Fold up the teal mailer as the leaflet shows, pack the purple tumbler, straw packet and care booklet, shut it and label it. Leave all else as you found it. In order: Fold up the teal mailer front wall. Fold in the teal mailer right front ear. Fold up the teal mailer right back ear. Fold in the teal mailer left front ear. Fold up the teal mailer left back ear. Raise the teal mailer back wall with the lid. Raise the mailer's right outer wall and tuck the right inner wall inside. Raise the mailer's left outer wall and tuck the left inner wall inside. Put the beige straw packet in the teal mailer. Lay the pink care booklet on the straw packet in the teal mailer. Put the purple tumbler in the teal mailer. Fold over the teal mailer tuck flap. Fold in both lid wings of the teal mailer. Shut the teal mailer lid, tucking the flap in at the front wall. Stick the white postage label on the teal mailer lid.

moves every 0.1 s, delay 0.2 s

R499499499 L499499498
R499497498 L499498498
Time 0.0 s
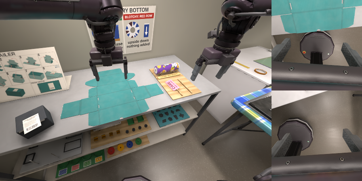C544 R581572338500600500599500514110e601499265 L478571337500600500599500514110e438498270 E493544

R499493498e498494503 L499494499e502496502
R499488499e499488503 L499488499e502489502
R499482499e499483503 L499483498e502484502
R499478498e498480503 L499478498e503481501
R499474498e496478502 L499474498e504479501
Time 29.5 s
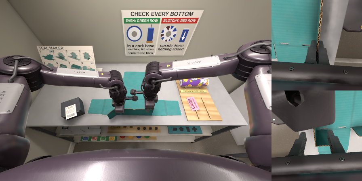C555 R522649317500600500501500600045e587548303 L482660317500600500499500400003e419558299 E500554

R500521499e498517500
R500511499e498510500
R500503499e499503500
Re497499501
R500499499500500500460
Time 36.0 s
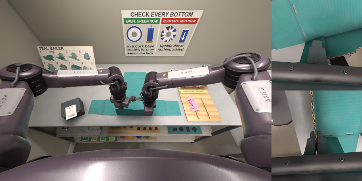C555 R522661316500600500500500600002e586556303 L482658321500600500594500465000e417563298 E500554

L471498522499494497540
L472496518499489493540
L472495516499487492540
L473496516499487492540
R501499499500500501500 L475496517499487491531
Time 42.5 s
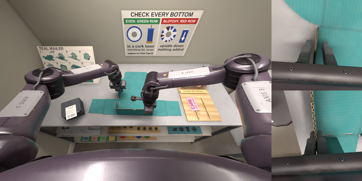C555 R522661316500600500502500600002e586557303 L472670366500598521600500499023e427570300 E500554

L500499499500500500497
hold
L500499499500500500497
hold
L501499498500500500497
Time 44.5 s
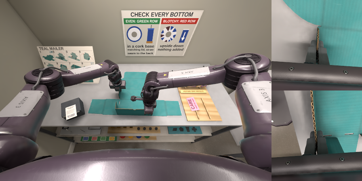C555 R522661316500600500501500600002e586557303 L472670366501598521600499499002e427570300 E500554

L500484486
L501483480501501500500
L503485476501501499507
L503488474500502499500
L504490472e486494495
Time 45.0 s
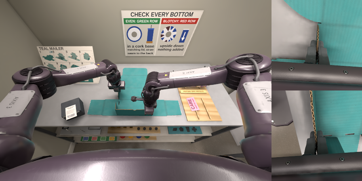C555 R522661315499600499500501600002e587557302 L471665361499597524600501500003e421568298 E500554

L505493471499502499500e489495496
R499500503 L504495471
L503498471499502499500
L504501471500502499500
L504504470
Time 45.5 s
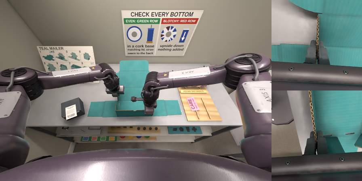C555 R523660315500600498499502600003e587557303 L471661348499596527600501500004e413565295 E500554

L503507471499502499500
L503508475499502499507
L503509479
L503510482e501502500
L503510485
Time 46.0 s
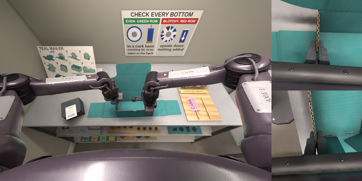C555 R523661315500600498499502600003e586557303 L471663337500596529600501499004e407567291 E500554

L503507489
hold
hold
hold
hold
R498500503503502500517 L502501496499501500504
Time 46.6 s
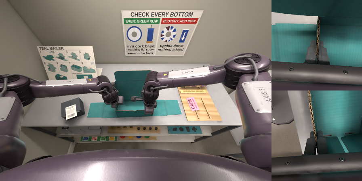C555 R523661315500600498499502600003e586557303 L471666333500596529600500498003e406568291 E500554

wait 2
R498500503502503500500
hold
L502501497499500500500
R502486499501501501508 L502501497499500500504
R504465500500502501500
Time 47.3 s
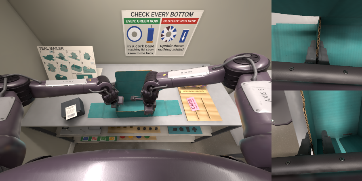C555 R522661316500600499501501600020e586557303 L471666333500596528600500498002e407568290 E500554

R512459502499508502493
R524470504498516504500 L501502498
R533483506497521506500e539493479 Le502502501
R536490507496523507500e539498475
R536493507496523506493e537500475
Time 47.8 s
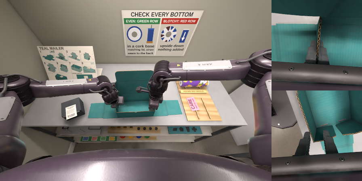C555 R530646318495600498518503598021e596550299 L472666333501596528600500498002e407568291 E500554

R536494507497522506500
R535494507497522506495
R535494506496523506500 L500502499500500499500
R536494507496523506497 L499502499500500497500
R536496508496523506500 L499501499500500495500
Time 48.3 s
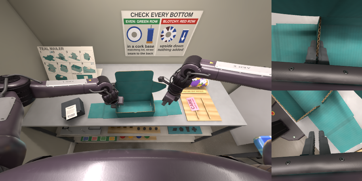C555 R549642323482598496557514581008e616551284 L471666333501596528600500498002e406568291 E500554

R538500509496522506500 L498501499500500493500
R541506510494522506500 L498501499500500493500
R544512509493522506500 L497501498500500493500
R546515510493521506500e505502492 L498501498500500493500
R545518510493520505500 L498501499500500494500
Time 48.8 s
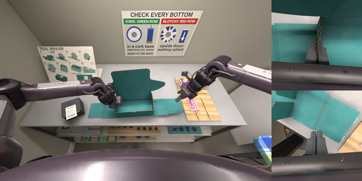C555 R571643328469595497583529547001e627553269 L470666333510595528600490498002e401568287 E500554

R540521510493520505500 L499501499500500496500
R526525506494515504500 L499501499
R506528503497507502500
R493526500
R490521499
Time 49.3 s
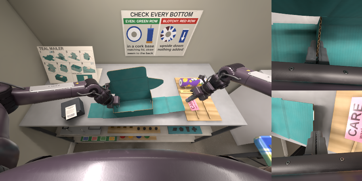C555 R590655333459591498590541514001e627556267 L469666333516595528599484498002e396568283 E500554

R492513499
hold
L500500499500500499500
hold
hold
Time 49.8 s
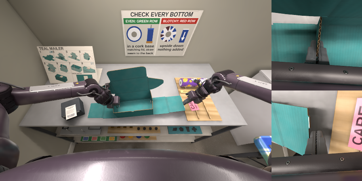C555 R587663333459591498590541513001e625560270 L469666332516595528599484498002e396568282 E500554

hold
hold
R498499499
hold
R498499499
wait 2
R493492497500501501505 L500501499500500500500
R487484496500501503521 L501501499500500501500
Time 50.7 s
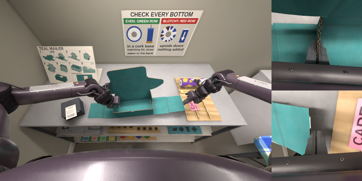C555 R587663333459591498590541513001e625560270 L469666332516595528599484498002e396568282 E500554

R480478497500500506500 L502501498500500503500
R474476499500500510540 L503501498500501504500
R469479499499500513540 L504502499499501504500
R467485498499500515540 L504502499499500505500
R466497498499500516533 L504502499500500505500
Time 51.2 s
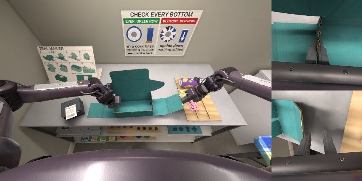C555 R580655332451587498587549512032e627558268 L469666333510595528600490498002e399568286 E500554

R465508498499500515527e493511507 L504502499500501503500
R464510498500501510500e494510510 L502502499499501502500
R462508498500501505500
R462505497500500502500
R462503498
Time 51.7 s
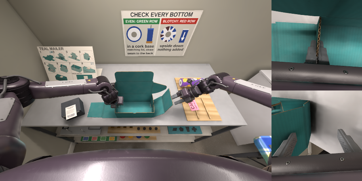C555 R561654332430572497571569510087e625563269 L471666333501596528600500499002e405569290 E500554

R463501498
R462498498
R463495498500500499500
R464493498500501498496
R467495499500501495500e488500516 L502502498
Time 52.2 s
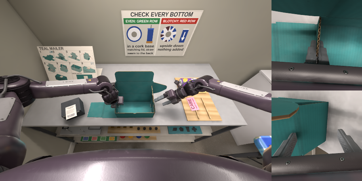C555 R541656331429571497570571510087e622567274 L471666333500596528600500499002e406569290 E500554

R474500499500500490493
R485504499500500485500
R494509499500501483500
R499511499500501482494
R500510499500501482500
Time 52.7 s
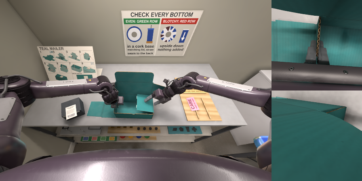C555 R527655330440580497579560509080e616567282 L471666333500596528600500499002e406569290 E500554

R501511500500501482494
R502512500500501482500
R503513499500502482493
R504514499500502482500e470498520
R505514499501502482493e466499520
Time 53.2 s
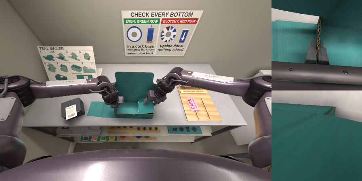C555 R527660330466594498594534508068e605566292 L471666333500596528600500499002e406569290 E500554

R507514500501502483500e468502516
R512514500500501489493e480503509
R516512500500500495500
R513507499501500498493
hold
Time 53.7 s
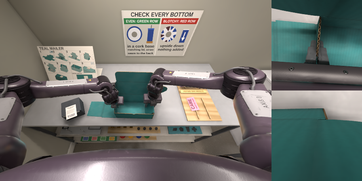C555 R531669330499600499600501504047e591566300 L472666333500596528600500498002e407569290 E500554

R504502498500500499493
hold
R504502498499500499493
hold
R505501498500500499493
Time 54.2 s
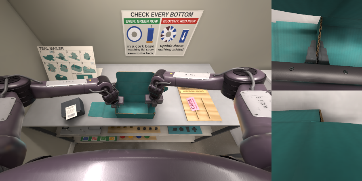C555 R533670331500600501600500504035e591567300 L472666332501596528600500497002e407569291 E500554

hold
R504502498500499499493
hold
hold
R503502498500500498493
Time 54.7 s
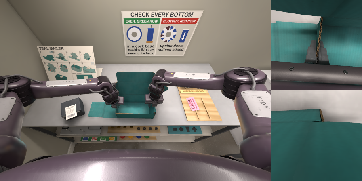C555 R533670331499600500600501504022e592567300 L472666332501596527600499497002e406569291 E500554

hold
hold
R502502498500499499493
hold
R500502498500499499495
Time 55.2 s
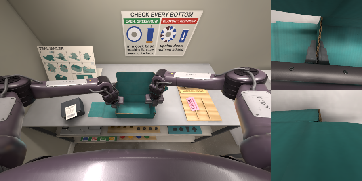C555 R533670331499600500600501503018e591567300 L472666332501596527600500497002e406569291 E500554

hold
R499502498500499499496
hold
R499505498
R499508498
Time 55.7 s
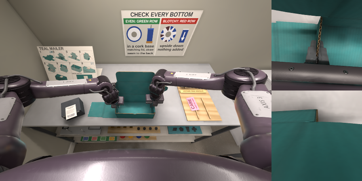C555 R534670331500600500600500503009e591567300 L472666332501596527600500497002e406569291 E500554

R500511498
R500513498
R500514497500498500508
R501514497
R501515497
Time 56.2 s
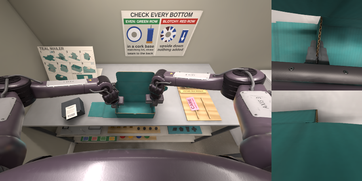C555 R534671332500600500600500503010e591567301 L472666333501596528600500497002e406569291 E500554

hold
R501512497
R501512497
hold
hold
